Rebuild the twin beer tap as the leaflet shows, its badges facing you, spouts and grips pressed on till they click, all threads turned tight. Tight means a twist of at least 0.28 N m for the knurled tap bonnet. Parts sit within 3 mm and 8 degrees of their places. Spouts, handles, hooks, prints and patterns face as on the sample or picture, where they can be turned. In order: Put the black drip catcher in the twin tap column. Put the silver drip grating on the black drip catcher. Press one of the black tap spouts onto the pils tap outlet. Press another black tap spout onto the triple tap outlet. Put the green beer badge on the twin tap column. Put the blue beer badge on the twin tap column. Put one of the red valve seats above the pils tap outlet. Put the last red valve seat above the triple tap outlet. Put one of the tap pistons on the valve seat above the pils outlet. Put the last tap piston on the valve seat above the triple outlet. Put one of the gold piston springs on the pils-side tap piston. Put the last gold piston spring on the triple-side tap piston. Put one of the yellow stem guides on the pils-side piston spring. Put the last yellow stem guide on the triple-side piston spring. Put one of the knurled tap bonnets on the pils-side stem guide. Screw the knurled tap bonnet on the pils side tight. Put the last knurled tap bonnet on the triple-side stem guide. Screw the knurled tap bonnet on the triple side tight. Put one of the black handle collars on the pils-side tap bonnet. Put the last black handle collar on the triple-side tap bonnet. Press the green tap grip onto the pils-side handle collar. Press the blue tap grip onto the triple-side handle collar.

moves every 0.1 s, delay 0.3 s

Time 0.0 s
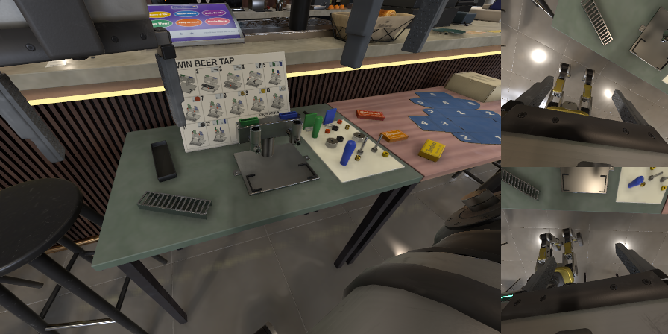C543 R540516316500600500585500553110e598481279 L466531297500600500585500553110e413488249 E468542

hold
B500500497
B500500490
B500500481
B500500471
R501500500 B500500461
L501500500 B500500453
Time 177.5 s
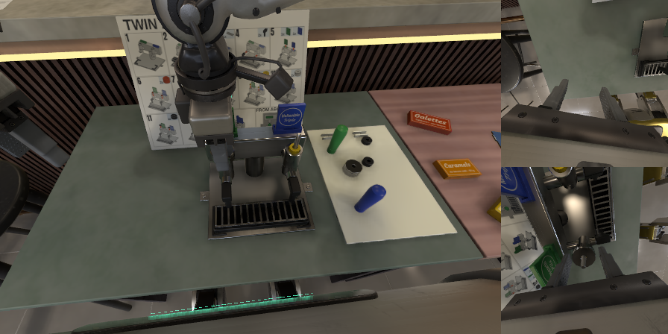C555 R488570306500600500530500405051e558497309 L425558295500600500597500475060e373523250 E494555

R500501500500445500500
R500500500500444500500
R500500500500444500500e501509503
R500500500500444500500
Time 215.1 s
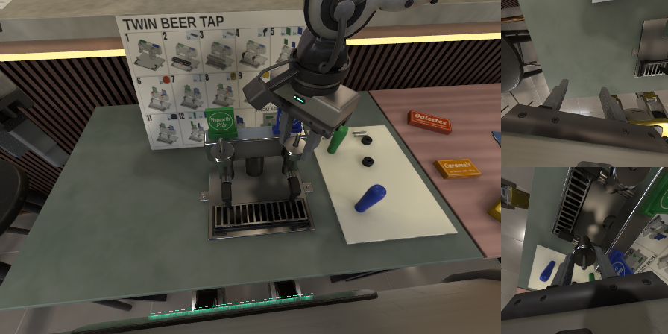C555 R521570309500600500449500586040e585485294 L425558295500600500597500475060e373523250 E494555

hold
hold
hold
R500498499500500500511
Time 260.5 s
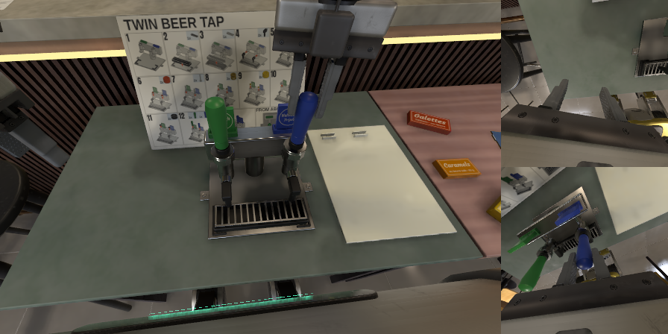C555 R520549309497599484599501483028e592503301 L425558296500600500597500475060e373523250 E494555

R500501500
R500498500
hold
hold
hold
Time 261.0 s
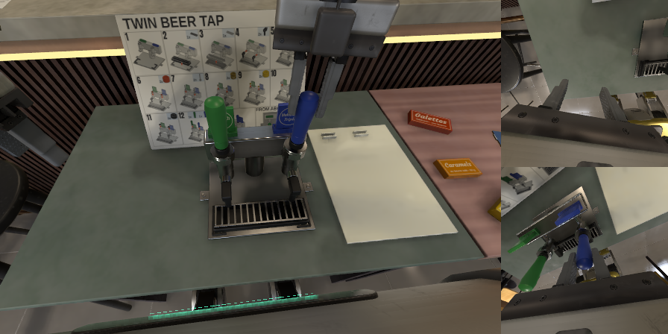C555 R520549308497599484599501483028e592503301 L425557295500600500597500475060e373523250 E494555

hold
hold
R500498500499500499515
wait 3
R501498500500500500500
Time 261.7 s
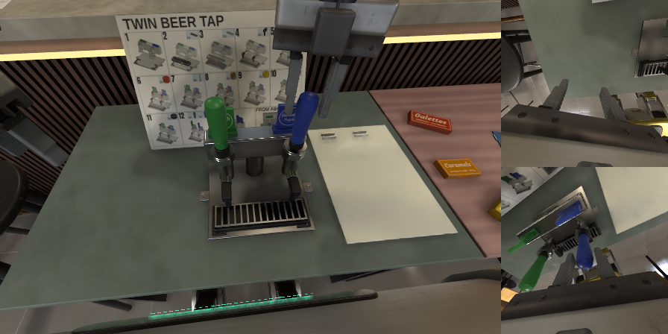C555 R520548309497598483599500483043e592503301 L425557296500600500597500475060e373523250 E494555

R500493500
R501484500
R502473500
R512471497
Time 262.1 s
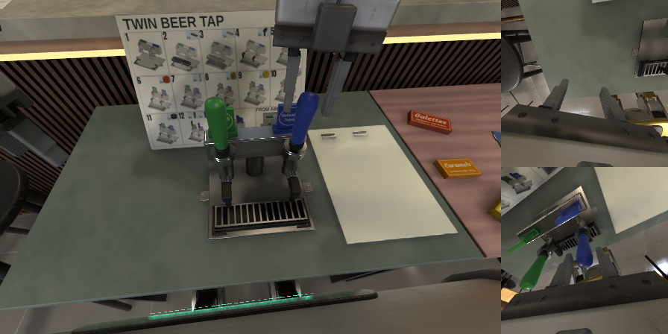C555 R521547309497598483599500483043e592502301 L425557295500600500597500475060e373523250 E494555

R528478492e522495483
R542488490e534502476
R547495489e537508473
R545499489
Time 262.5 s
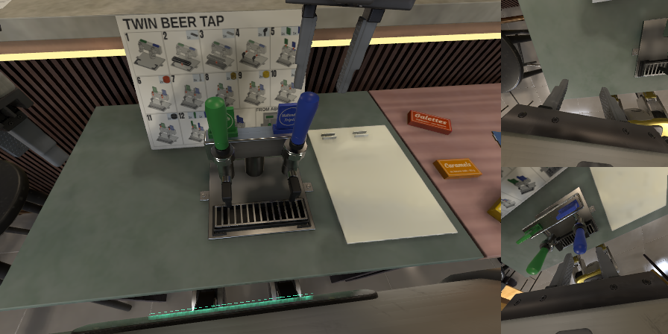C555 R526536307497599483599500483043e596499297 L425557295500600500597500475060e373523250 E494555

R541499490
R532499492
R521500495
R511501497
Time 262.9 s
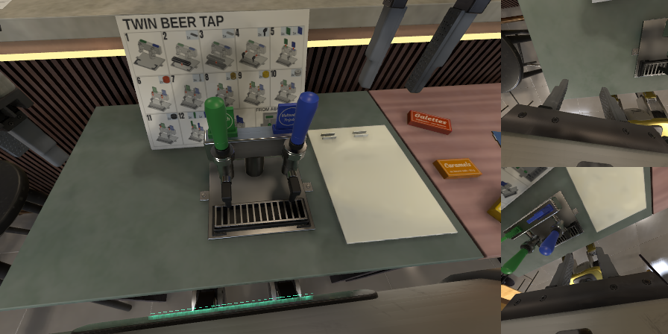C555 R545535303497599483599500483043e610504285 L425557295500600500597500475060e373523250 E494555

hold
hold
hold
hold
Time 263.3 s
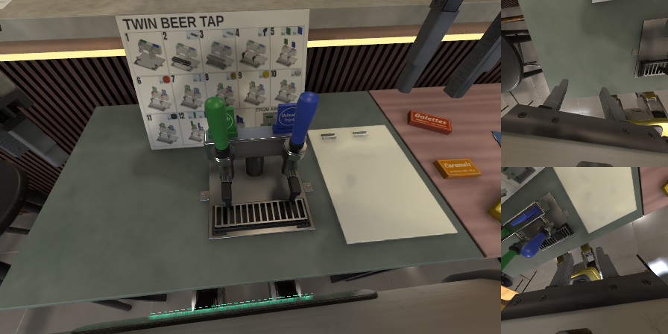C555 R551535301497598483599500483043e614506281 L425557295500600500597500475060e373523250 E494555

hold
hold
hold
hold
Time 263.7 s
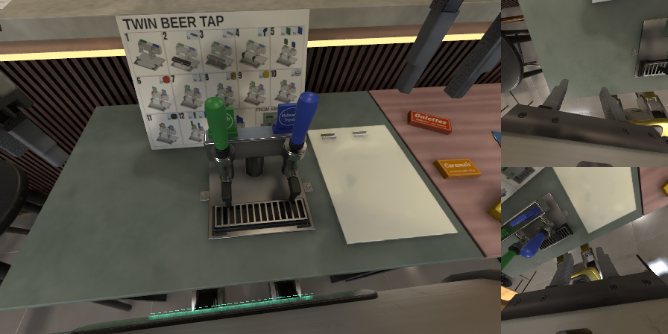C555 R551535301497598483599500483043e614506282 L425557295500600500597500475060e373523250 E494555

hold
hold
hold
hold
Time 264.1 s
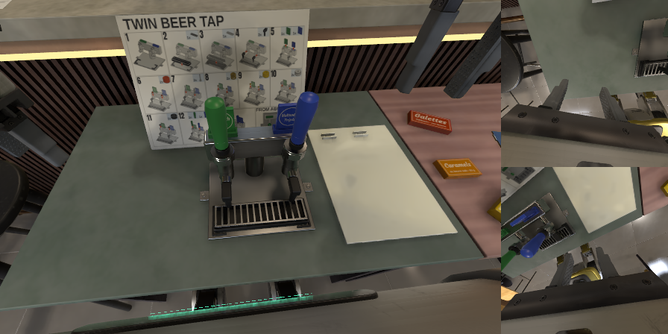C555 R551535301497598483599500483043e614506282 L425557295500600500597500475060e373523250 E494555

done
